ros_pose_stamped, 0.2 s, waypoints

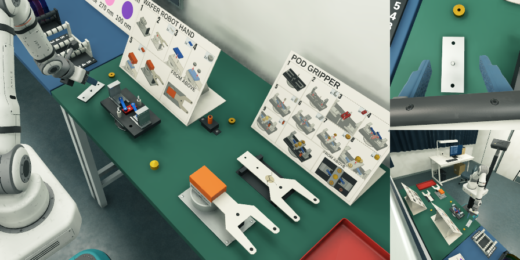R 475 393 84, 55 20 -81, 37 -93 2, 66. Base. Camera 24 -737 1142, 42 49 -76, 75 -66 0
pose: {position: {x: 0.4751, y: 0.3926, z: 0.0838}, orientation: {x: -0.935, y: -0.181, z: -0.302, w: 0.048}}
gripper: {position: 0.0659}
base: {forward: 0.0000, left: 0.0000, turn_left: 0.000}

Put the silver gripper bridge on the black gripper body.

pose: {position: {x: 0.4747, y: 0.3967, z: 0.0574}, orientation: {x: -0.943, y: -0.138, z: -0.299, w: 0.043}}
base: {forward: 0.0004, left: 0.0000, turn_left: 0.000}
